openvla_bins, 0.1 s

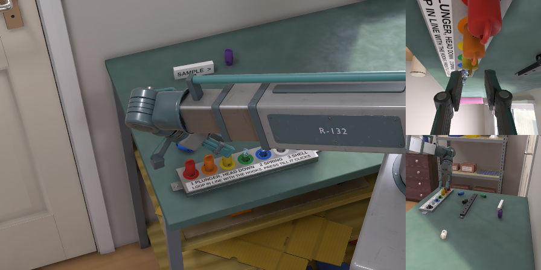R 40 22 1444, 65 30 69, -46 -56 68, 29. Base. Camera 1059, -5 -74 -67

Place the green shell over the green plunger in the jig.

121 120 136 107 118 130 77 128 128 128
